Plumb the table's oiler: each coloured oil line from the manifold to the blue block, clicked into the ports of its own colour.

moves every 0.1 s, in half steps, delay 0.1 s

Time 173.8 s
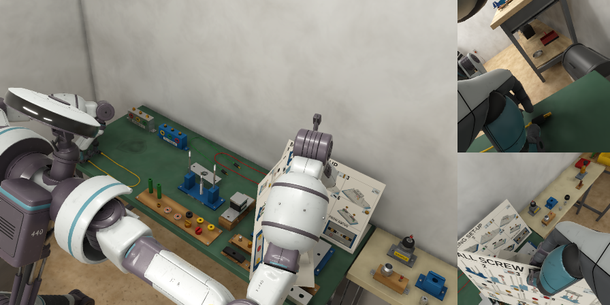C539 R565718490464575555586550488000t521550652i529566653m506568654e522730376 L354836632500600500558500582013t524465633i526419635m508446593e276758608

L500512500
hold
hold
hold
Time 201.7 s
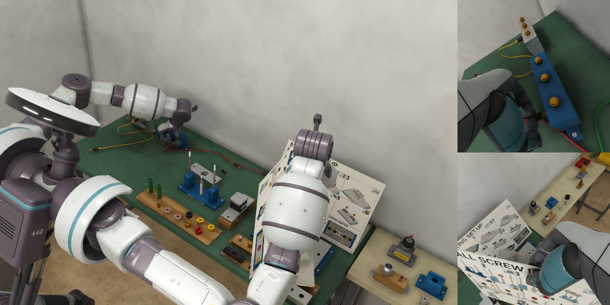C539 R566718490464575556586550489000t522550653i531566653m506567654e522729376 L448829658514598489586483453000t524456632i527430635m509444579e357740627

L503500505
hold
hold
L504500507t506477488i506524483
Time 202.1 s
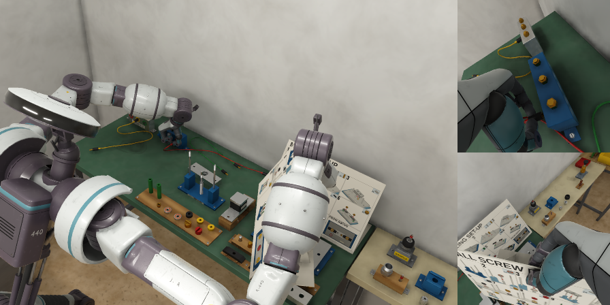C539 R566718490464575556586550489000t522550653i531566653m506567654e522729376 L448829659514598490586483453000t524456632i527430635m509444579e358740627

L511500512t506476487i506524482e513494498
L516500516
L518500517
L520500518
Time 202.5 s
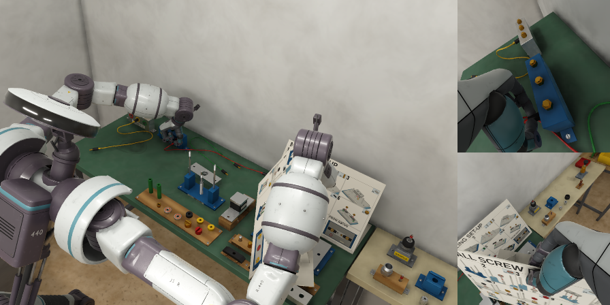C539 R565718490464575556586550489000t522550653i531566653m506567654e522730376 L450830660514598489586483453000t523456632i527430635m509444579e360740627

L521500520
Lt506476486i506525483
hold
hold
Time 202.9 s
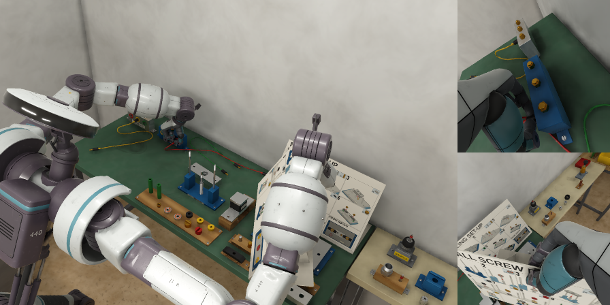C539 R565717489464575556586550489000t522550653i531566653m506567654e522730376 L451830662514598490587483453000t521455632i527429636m509444579e362740626

hold
L505500504t506482490i504520488
L497500499t502494497i501507496
L496500498t500501500i499500500
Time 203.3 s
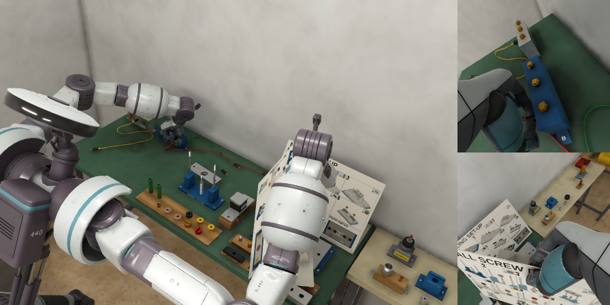C539 R565718489464575556586550489000t522550653i531566653m506567654e522730376 L451829662515598490587483453000t521455632i527429636m509444579e361740627

L499500498498500501500i500499500
Lt500501500
L501500497i500500499
L499488496t500503500i500498500
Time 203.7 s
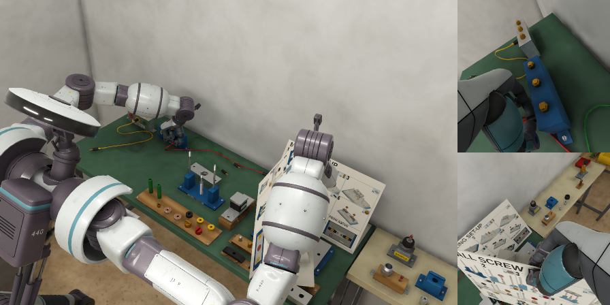C539 R566718490464575556586550488000t522550653i531566653m506567654e522730376 L450829662514598490587483453000t520457632i527427636m509444579e361740627

L500472490500502500500t501507500i499492499m500501504
L514450478500508500500t502511501i498488499m500500507e503468501
L534438460501518502500t503512503i498488499m500500507e518460498
L563442443504540502500t503511503i499490500m500500508e537460494
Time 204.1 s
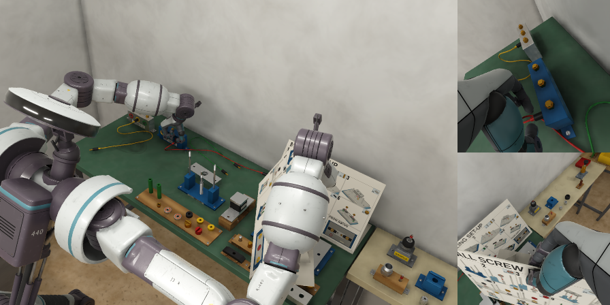C539 R565718490464575556586550489000t522550653i531566653m506567654e522730376 L452822659514598489585483450014t522466633i526417635m509445584e360737627

L587458432505562504500t501510503i499492501m500500506e551466490
L603470428506574506500t498510507i498491506m499501505e562470485
L608476431508574504500t497510512i498494509e563474482
L612486434507574503500t498509514i497491515m500500502e566484480
